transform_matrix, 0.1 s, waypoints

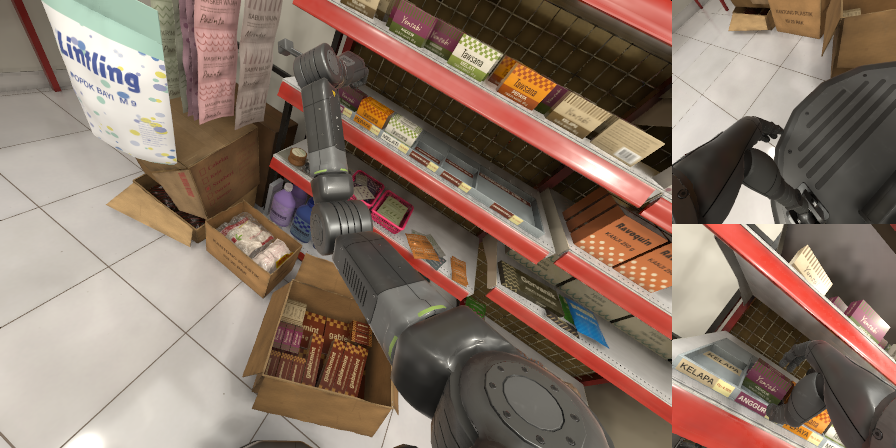R 726 -652 831, 20 -66 -72, 19 -70 69, 59, tips 15 10 124, 24 84 125, 6 84 125, -10 40 66, -22 39 59. L 170 131 304, -35 -13 -93, -91 28 31, 96, tips 15 12 123, 21 -106 124, 4 -106 125, -13 -107 122, -28 -104 102. Base. Head -48 29. Camera 288 -69 1049, 30 -65 -70, -66 -67 34
right matrix: 0.962 0.186 0.199 0.726 0.272 -0.696 -0.665 -0.652 0.014 0.693 -0.720 0.831; gripper: 0.059; thumb: 0.015 0.010 0.124; index: 0.024 0.084 0.125; middle: 0.006 0.084 0.125; ring: -0.010 0.040 0.066; little: -0.022 0.039 0.059
left matrix: -0.224 -0.908 -0.354 0.170 -0.950 0.285 -0.129 0.131 0.218 0.307 -0.926 0.304; gripper: 0.096; thumb: 0.015 0.012 0.123; index: 0.021 -0.106 0.124; middle: 0.004 -0.106 0.125; ring: -0.013 -0.107 0.122; little: -0.028 -0.104 0.102
base: 0.000 0.000 0.000
head: -0.839 0.498

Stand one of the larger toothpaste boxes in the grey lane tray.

right matrix: 0.962 0.186 0.198 0.718 0.272 -0.696 -0.664 -0.636 0.014 0.693 -0.721 0.828; ring: -0.010 0.041 0.064; little: -0.021 0.039 0.059
base: 0.000 0.000 0.001
head: -0.834 0.501
